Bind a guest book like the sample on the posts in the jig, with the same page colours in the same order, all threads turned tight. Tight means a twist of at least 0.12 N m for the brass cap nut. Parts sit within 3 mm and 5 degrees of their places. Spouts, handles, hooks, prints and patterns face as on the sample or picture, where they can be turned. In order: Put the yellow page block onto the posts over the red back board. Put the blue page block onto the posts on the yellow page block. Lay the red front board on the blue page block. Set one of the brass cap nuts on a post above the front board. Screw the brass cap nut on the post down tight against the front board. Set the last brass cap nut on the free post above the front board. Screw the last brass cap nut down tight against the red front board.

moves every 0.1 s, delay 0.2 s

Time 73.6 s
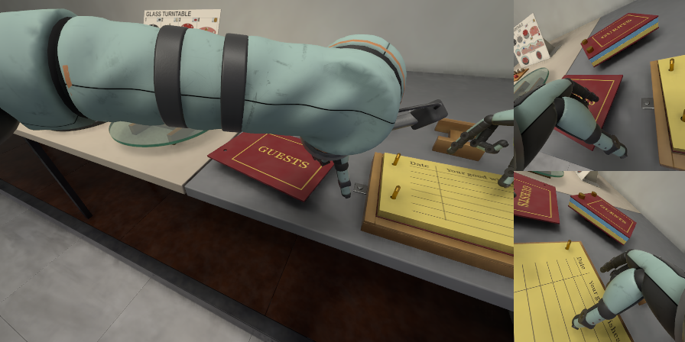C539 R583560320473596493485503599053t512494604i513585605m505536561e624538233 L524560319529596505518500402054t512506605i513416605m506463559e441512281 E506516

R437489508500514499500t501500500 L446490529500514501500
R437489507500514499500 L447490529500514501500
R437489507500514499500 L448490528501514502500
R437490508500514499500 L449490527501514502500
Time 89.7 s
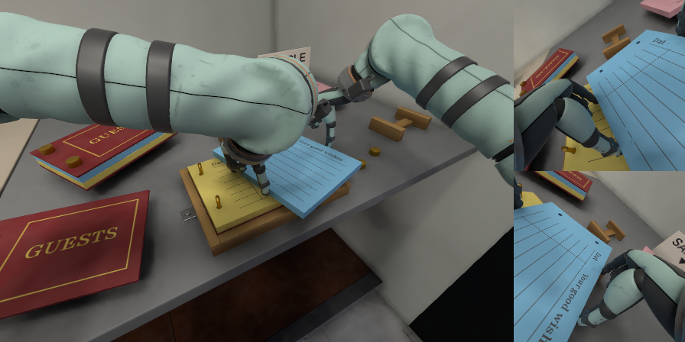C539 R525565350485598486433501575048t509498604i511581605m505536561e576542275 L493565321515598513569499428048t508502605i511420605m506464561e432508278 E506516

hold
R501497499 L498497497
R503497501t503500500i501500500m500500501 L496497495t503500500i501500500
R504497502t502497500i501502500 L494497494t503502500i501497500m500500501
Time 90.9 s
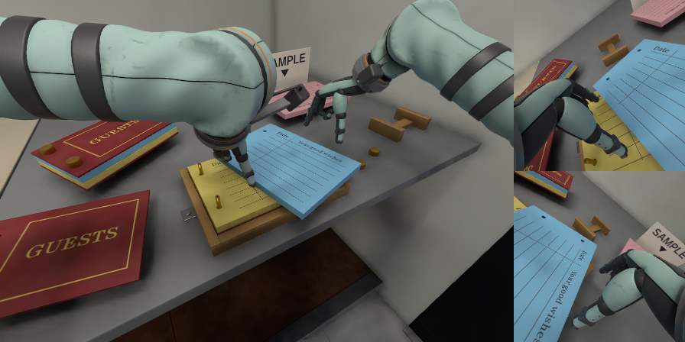C539 R531559349481598490450499586053t512494605i512582606m505536562e582540273 L488559322519598509553497415053t513506605i512417606m506464562e422509277 E506516

R512497468500533503500 L486497529501534496500
R509497466500534503500 L490498531501534496500
R505497465499533504500 L494498533501533496500
R500498464499533504500 L500499534501533496500
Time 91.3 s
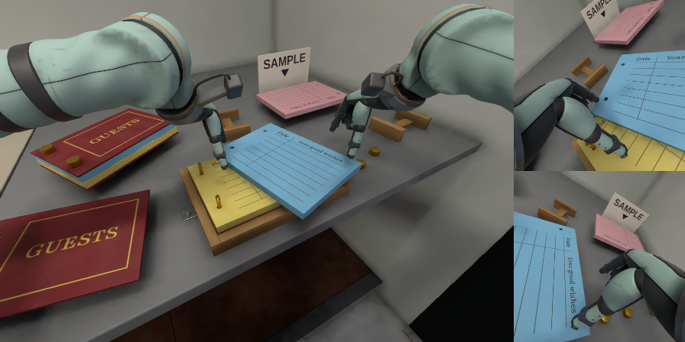C539 R537558334473596505504496600053t512494605i512582606m505536562e603533260 L481558336527596496499496400053t513505605i512417606m506464562e404527278 E506516

R496500463499534503500 L505501535500534496500
R491500464499534503500 L510501535500534496500
R487501466500532503500 L514502533501532496500
R487503472500526502500 L515504526501526496500
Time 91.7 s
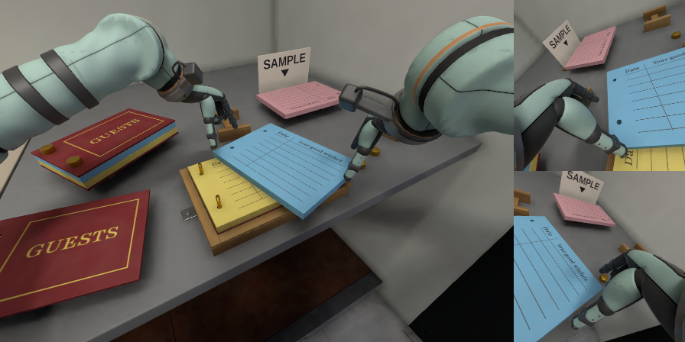C539 R537558321472595517547498588053t512494605i512582606m505536562e604526256 L482558350526595483456496410053t513505605i512417606m506464562e409534282 E506516

R489503480499519501500 L513506516500519497500
R493501489499510500500 L509504505500510499500
hold
hold
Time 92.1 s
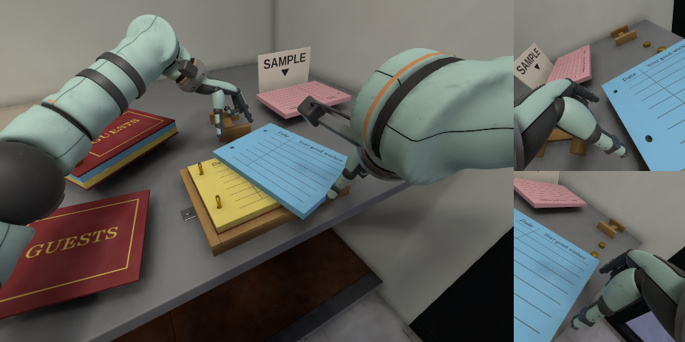C539 R532560311477594526574500567053t512494605i512582606m505536562e595515258 L486560360524594474428499431053t513505605i512417606m506464562e432538289 E506516

hold
hold
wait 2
R499497499 L500498496
hold
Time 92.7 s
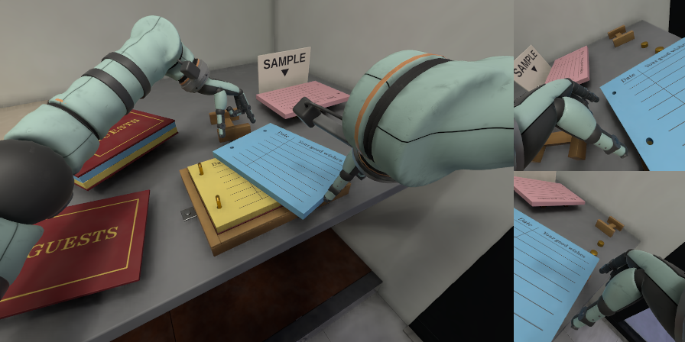C539 R531560311477594525575500567053t512494605i512582606m505536562e594514258 L487560360523594474427499431053t513505605i512417606m506464562e435538290 E506516

L500499496
hold
hold
R501507499t500504500i500498500 L499505497501501500500t500497500i500502500
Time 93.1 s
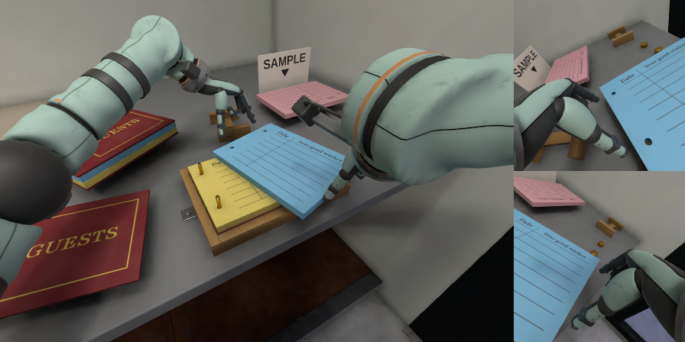C539 R531560311477594525575500567053t512494605i512582606m505536562e593514259 L487560360523594474427499431053t513505605i512417606m506464562e434538290 E506516

R502515500t500501500i500502499m500500499 L499512497t500499500i500499500
R501517500t500501500i500502499m499500500 L500516498
R499515500m499500500e498507505 L501516497i500497499
R498510501t500501500m500500499e496505505 L502510495m500500499
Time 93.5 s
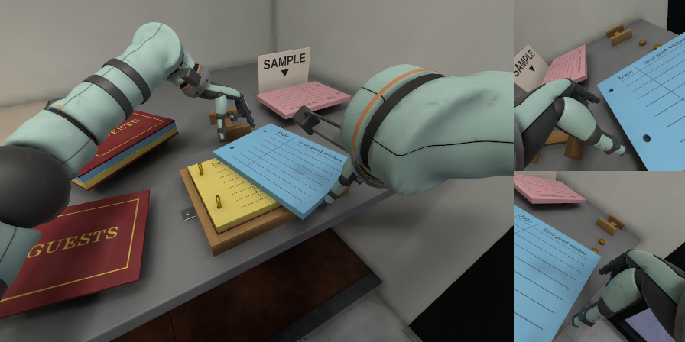C539 R532564311477594525575500567049t512497605i513579607m505536562e594516259 L487563360523594475427500432049t513503605i513420606m506464562e433540290 E506516

R496504503t500502500i500501499m501500500e496504505 L504504492t500498500i500502500m499500500
R494501505t500501500i500504499 L506500491t500499500i500497499
R493499506i500504499m500500499 L506499491i500496499m500500499
Rt501500500i500502499m500500501 L504499493
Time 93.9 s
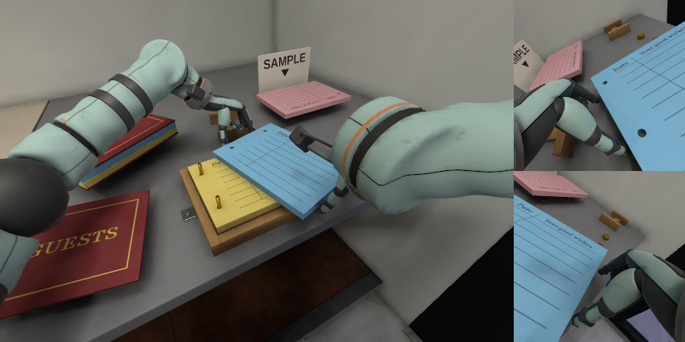C539 R531569312477594526575500567048t512497605i513579607m505536562e593517261 L488569358523594475427500432050t513504605i513420606m505464562e430544290 E506516

Ri502504499m499500500
R498499501
Rm500500499 L503498497
hold
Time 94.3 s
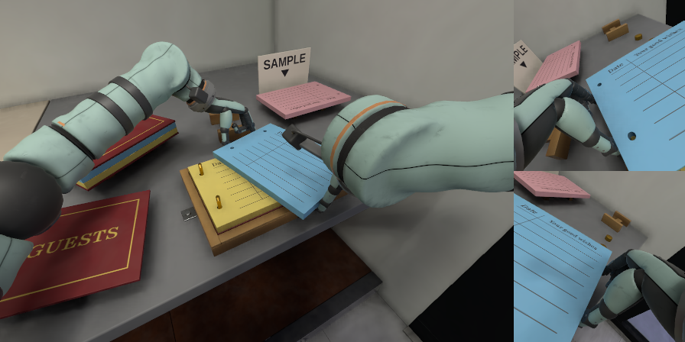C539 R529569314477594525575500566048t508498604i510580606m505536562e591517262 L489569357523594475427500431049t509502605i510419606m505464561e428545290 E506516

hold
R498497500 L503497496
R499493501 L503494496
R503484502501497500500 L503484494500498500500
R508475503501493500500 L504474491501494500500
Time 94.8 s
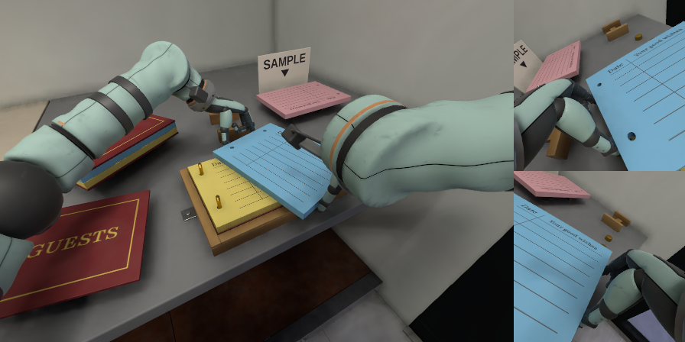C539 R529569314477594525575500566048t508498604i510580606m505536561e591517262 L489569357523594475427499431048t508502605i510419606m505464561e428544289 E506516

R513476505500490500500 L505476487501491500500e489487497
R516484507500489500500 L505484486500490499500
R510492505501493500500 L505492491500494499500
R503496502 L504496495
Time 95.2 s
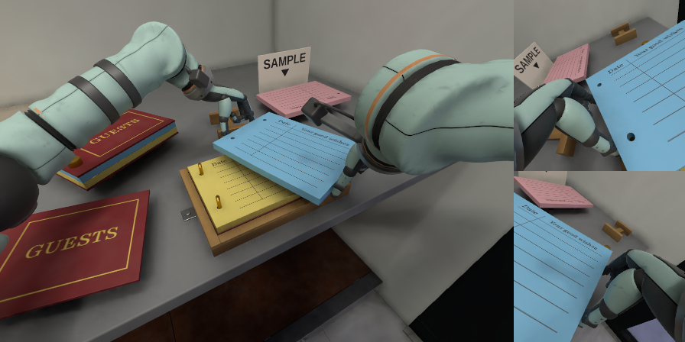C539 R535560316474594522566500575047t508498604i510581606m505536561e598518257 L490561354526594479437500423048t507502605i510419606m505464561e422539288 E506516

hold
hold
L502496496 B500500501
B498497510
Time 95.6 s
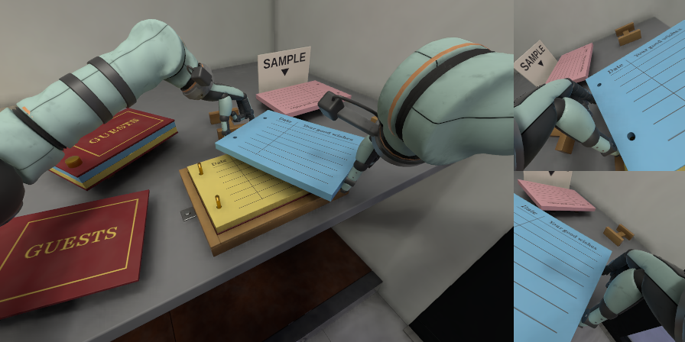C539 R536560317474594522564500576047t508498604i510581606m505536561e600519256 L490560353526594479438500422048t508502605i510419606m505464561e421539287 E506516

R498497500 B495491526
B491485542
B489481554
B488478562
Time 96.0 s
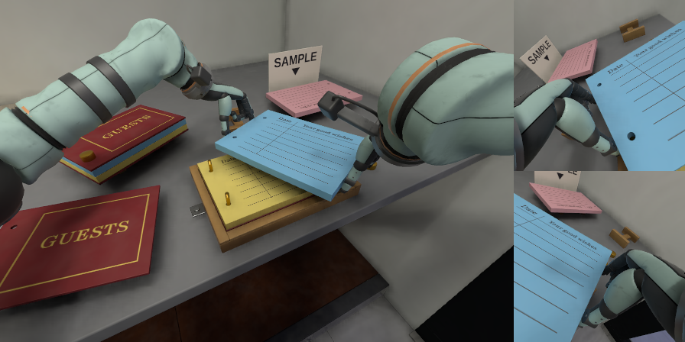C539 R536560317474594522564500577047t508498604i510581606m505536561e601518254 L490560353526594479438500422048t508502605i510418606m505464561e422539288 E506516

B488478563
B489480558
B491484547
B494489532
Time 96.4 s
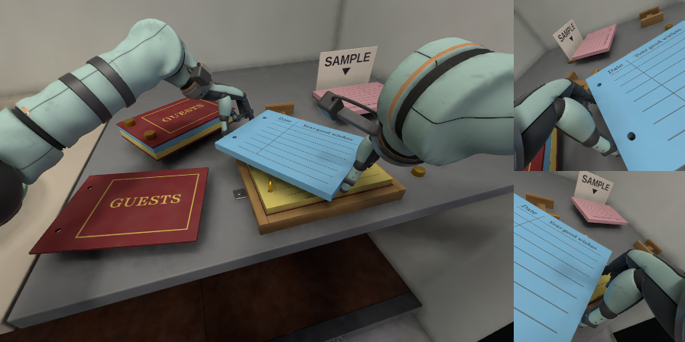C539 R536560317474594522564500576047t508498604i510581606m505536561e600519257 L490560353526594479438500422048t508502605i510418606m505464561e421539288 E506516

B497495514
hold
hold
hold
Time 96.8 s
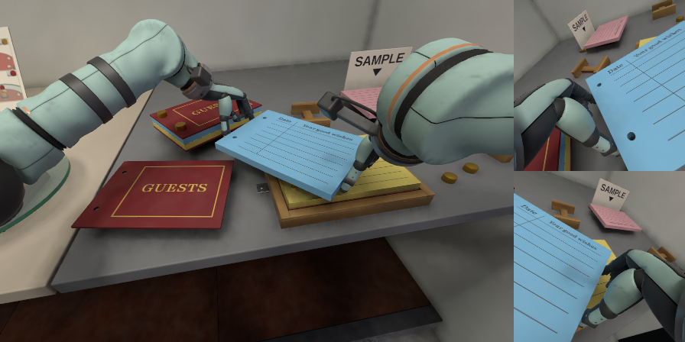C539 R536560317474594522564500576047t508498604i510581606m505536561e600519257 L490560353526594479438500421048t508502605i510418606m505464561e421539287 E506516

hold
R510496504500492500500 L505496489500493500500
R522497512500483500500 L509497481500484500500
R534498521500474501500 L515497471500475500500
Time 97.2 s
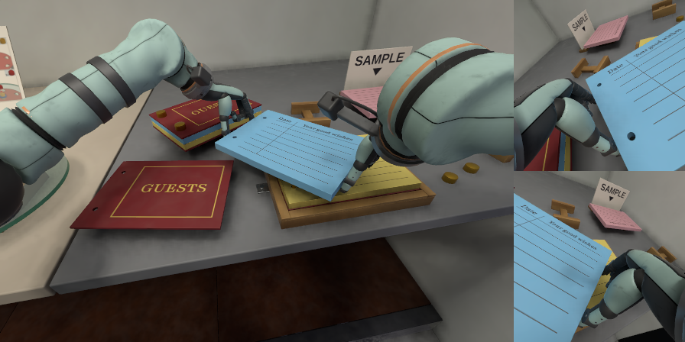C539 R536560317474594521563500578047t508498604i510581606m505536561e600519256 L490560353527594479439500420048t507502605i510418606m505464561e421539287 E506516

R542497528500466501500 L521497462500468499500
R543496531501463500500 L527497457500464499500
R537496532502464500500 L530497458500465499500
R527497527501470501500 L528497465500471499500
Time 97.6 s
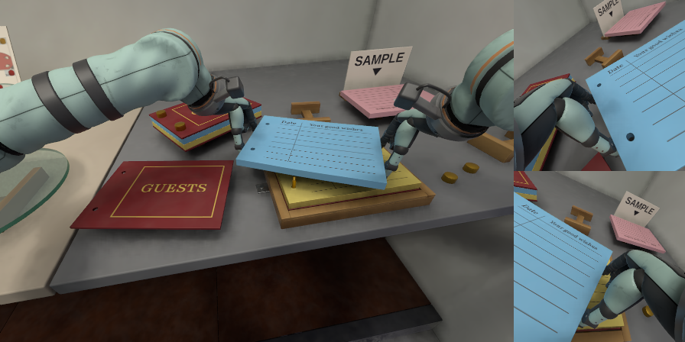C539 R555560329467594505520501598047t507499604i510581606m505536561e614531248 L497561339533594494484500401048t507502604i509418606m505464561e413529283 E506516

R516497520501478501500 L522497475500479500500
R505497510501488500500 L512497487501489500500
R498496501501496500500 L504496494
L501496497
